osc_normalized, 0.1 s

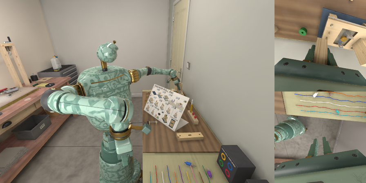R 585 -231 354, 0 0 -100, 91 -41 0, 17. L 137 838 167, 34 27 -90, -64 77 -1, 34. Base. Camera 871 -389 765, -70 58 -41, 65 76 -5

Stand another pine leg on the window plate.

[0.000, 0.000, 0.000, 0.000, 0.000, 0.000, 0.69, -0.017, 0.013, -0.057, 0.000, 0.000, 0.000, 0.58, 0.000, 0.000, 0.000]
